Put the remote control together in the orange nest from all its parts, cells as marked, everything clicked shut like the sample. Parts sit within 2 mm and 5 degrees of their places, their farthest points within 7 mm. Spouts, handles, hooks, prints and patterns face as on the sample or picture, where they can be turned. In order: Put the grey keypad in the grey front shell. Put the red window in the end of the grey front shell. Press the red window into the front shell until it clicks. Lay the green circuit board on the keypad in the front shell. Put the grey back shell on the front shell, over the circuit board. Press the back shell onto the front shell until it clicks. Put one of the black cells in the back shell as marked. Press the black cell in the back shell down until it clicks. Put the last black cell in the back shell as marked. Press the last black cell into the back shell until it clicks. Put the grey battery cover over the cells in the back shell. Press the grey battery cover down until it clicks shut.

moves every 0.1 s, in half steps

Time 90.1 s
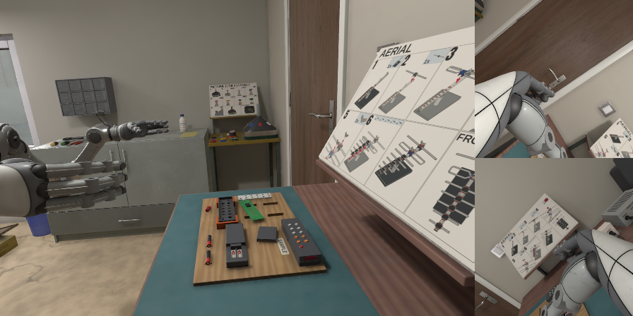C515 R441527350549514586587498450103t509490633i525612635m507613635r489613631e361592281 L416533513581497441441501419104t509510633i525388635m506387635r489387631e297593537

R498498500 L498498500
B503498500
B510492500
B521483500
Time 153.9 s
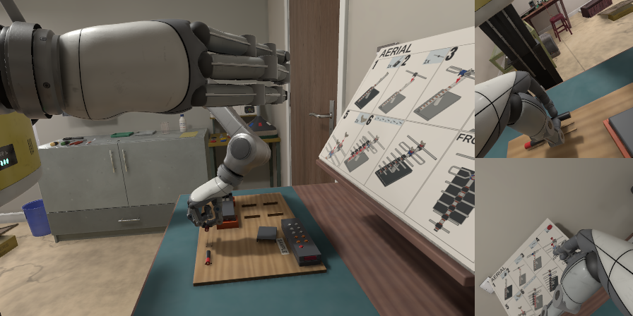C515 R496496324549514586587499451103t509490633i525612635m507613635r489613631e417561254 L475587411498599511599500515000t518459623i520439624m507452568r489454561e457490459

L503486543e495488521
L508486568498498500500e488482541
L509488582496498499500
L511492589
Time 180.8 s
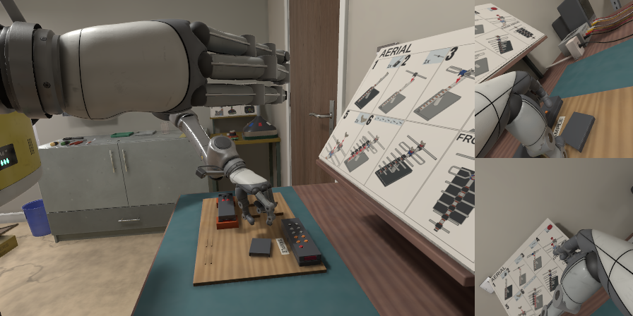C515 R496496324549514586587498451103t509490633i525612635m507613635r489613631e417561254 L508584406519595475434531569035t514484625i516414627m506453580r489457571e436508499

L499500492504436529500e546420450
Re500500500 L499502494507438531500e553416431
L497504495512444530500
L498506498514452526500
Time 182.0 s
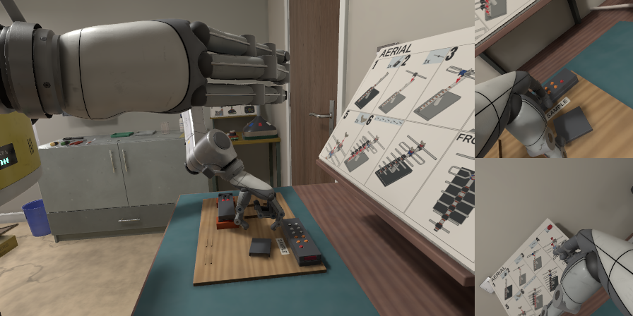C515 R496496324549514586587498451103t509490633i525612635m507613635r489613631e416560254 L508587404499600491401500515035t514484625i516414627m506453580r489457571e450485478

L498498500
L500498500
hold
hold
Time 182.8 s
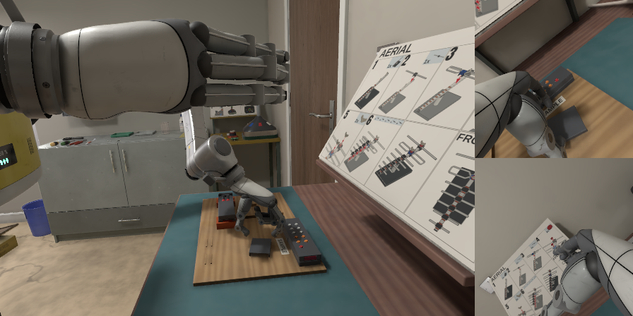C515 R496496324549514586587498451103t509490633i525612635m507613635r489613631e416560254 L508592402498600492401500515035t514484625i516414627m506453580r489457571e451488476

L495536491
L496528497
L496518499
L496512501
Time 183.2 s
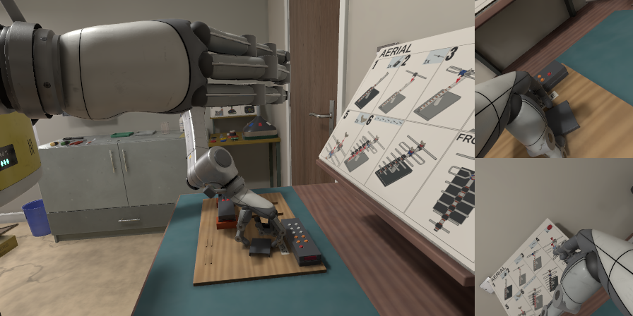C515 R496496324549514586587498451103t509490633i525612635m507613635r489613631e417560254 L508598401498600492401500515035t514484625i516414627m506453580r489457571e452494474

L498506502
hold
hold
Lt500498498i500501498
Lt501495497i500505497
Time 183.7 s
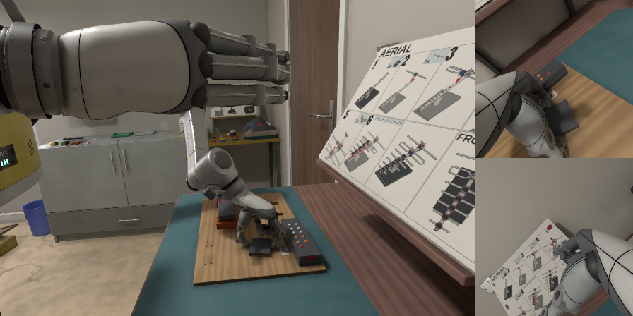C515 R496496324549514586587499451103t509490633i525612635m507613635r489613631e417561254 L508598401499600492401500515033t514483624i516415625m506453580r489457571e452495474

Lt502492497i501508497
Lt501492499i500505499
Lt499501502i500501500
Lt500498502i501504499m501500498r500499498
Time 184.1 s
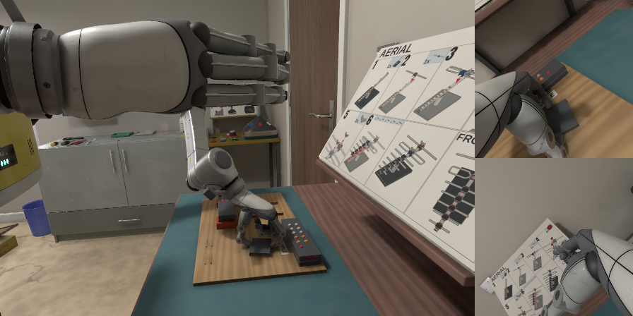C515 R496496324549514586587499451103t509490633i525612635m507613635r489613631e417561254 L508598401499600492401500515030t514481624i516417624m506453580r489457571e452495474

Lt499494500i501508498m501500496r500500497
Lt500493500r500500497
Lt501491497i501508498m500500497r500500497
L498494502t500491497m500500497r500500497
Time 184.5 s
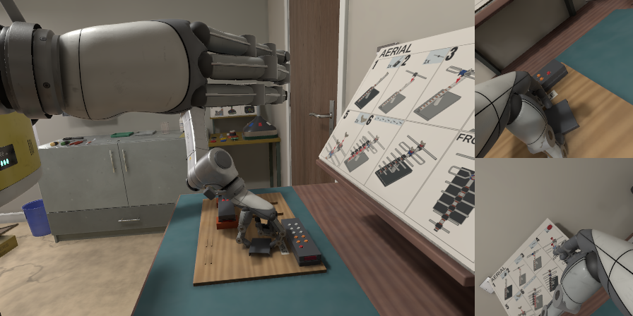C515 R496496324549514586587499451103t509490633i525612635m507613635r489613631e417561254 L508598401498600492401500515029t514480624i516419624m507453576r489456567e452495474

L498488502t500492497m500500497r500500497
L498474502t500493498m500500497r500499497
L498460502t500493498m500500497r500499497
L496456501e498460500
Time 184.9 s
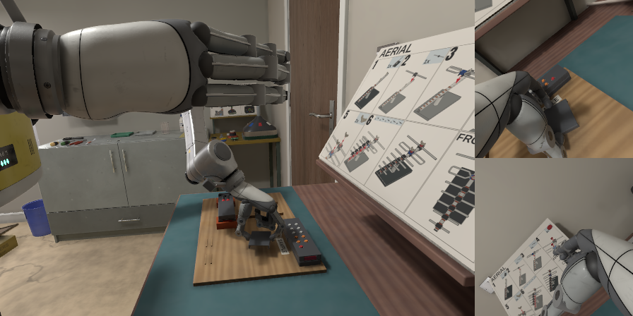C515 R496496324549514586587498451103t509490633i525612635m507613635r489613631e417561254 L508592401499600491401500515029t515480623i517419624m507453572r489455563e452491475

Re502502502 L496460501t500492499m500500497r500499497e499462496
L498472502e501476494
L500484502e500488498
Lt500492499m500499498r500499499e500500500
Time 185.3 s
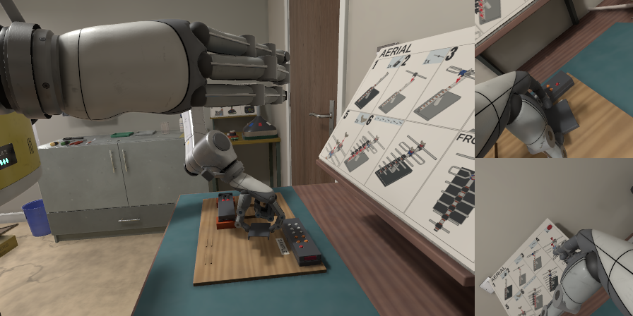C515 R496496324549514586587499451103t509490633i525612635m507613635r489613631e416561254 L508587401499600492401500515029t515480623i517419624m507453569r489455561e452485475

hold
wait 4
L496498501
hold
hold
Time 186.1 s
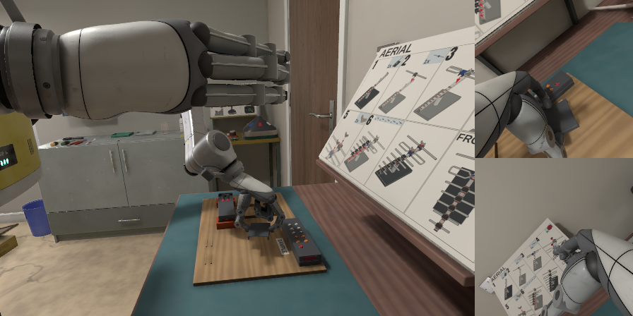C515 R496496324549514586587499451103t509490633i525612635m507613635r489613631e417561254 L508587401499600492401500515029t515480623i517419624m507452568r489454560e452485475

L488492522500496500500
L480486548502494500500e485486530
L473486571502492498500e474478549
L467488584504490499500
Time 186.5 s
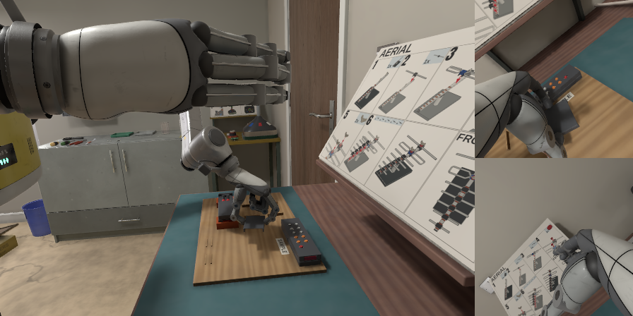C515 R496496324549514586587499451103t509490633i525612635m507613635r489613631e417561254 L504585410499600493401500511029t515480623i517419624m507452568r489454560e448482482

L464490590504490501500
L465492592504490501500e461484557
L466496590504490501500
L466496590506490503500
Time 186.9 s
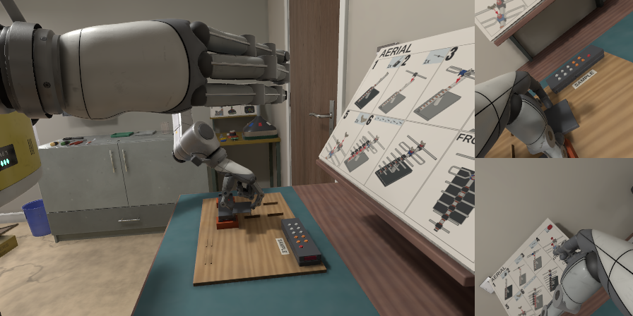C515 R496496324549514586587498451103t509490633i525612635m507613635r489613631e417561254 L497584430500600496400500503029t515480623i517419624m507452568r489454560e439479496

L466498590506490503500
L466498590504490501500e444506562
L466500590504490501500e442510558
L466504588504490501500
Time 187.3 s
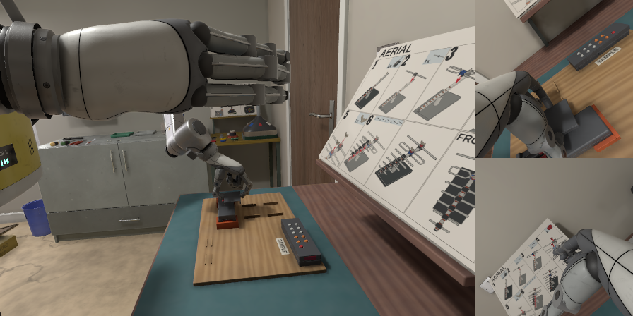C515 R496496324549514586587498451103t509490633i525612635m507613635r489613631e417561254 L490584449499600499400499496029t515480623i517419624m507452568r489454560e426479509

L470506578504490501500e446514546
L474508565504492501500e454520537
L483510544502494500500
L490510525
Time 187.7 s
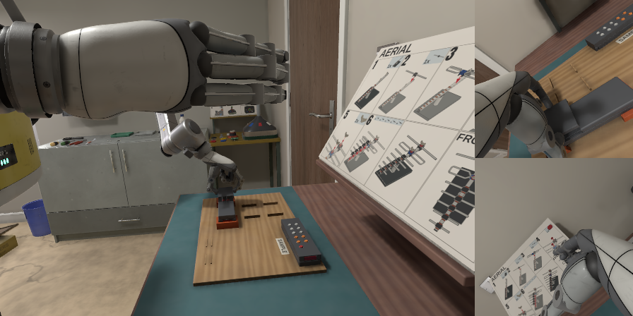C515 R495496324549514586587498451103t509490633i525612635m507613635r489613631e417561254 L484586463499600501401499489029t515480623i517419624m507452568r489454560e416482517

L495506509
L498502502502500500500
hold
hold
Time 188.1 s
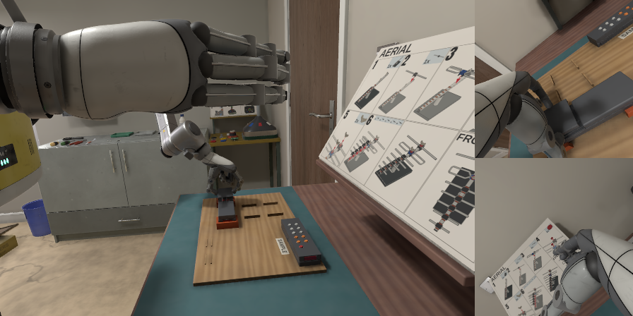C515 R496496324549514586587499451103t509490633i525612635m507613635r489613631e417561254 L484587465499600502401499489029t515480623i517419624m507452568r489454560e415483518

hold
hold
L498502500500500502500
L500506500
L500508500
